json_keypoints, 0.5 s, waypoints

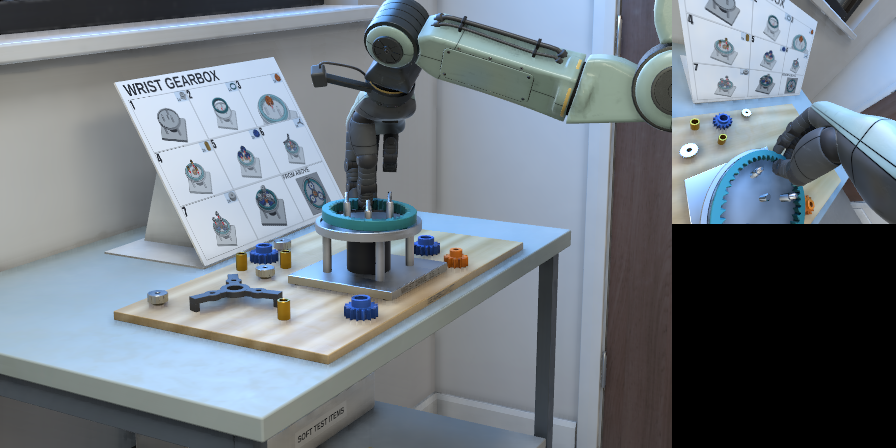R 517 80 116, 2 6 -100, 70 -72 -3, 7, tips 19 41 149, 31 66 150, 8 67 149, -14 52 67. Camera -422 1288 451, 62 -75 -24, -78 -63 -2
{"arm": {"points": [514.6, 73.5, 235.7, 507.6, 89.6, 116.3, 526.1, 70.6, 115.6], "thumb": [19.1, 41.2, 148.7], "index": [30.6, 66.5, 150.0], "middle": [7.8, 67.2, 149.4], "ring": [-14.2, 51.7, 67.3]}}

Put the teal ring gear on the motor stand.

{"arm": {"points": [513.9, 73.1, 232.7, 509.2, 87.1, 113.2, 523.2, 72.8, 112.6], "thumb": [21.5, 56.4, 143.7], "index": [28.7, 57.5, 146.7], "middle": [7.5, 62.0, 147.2], "ring": [-14.3, 51.8, 67.4]}}
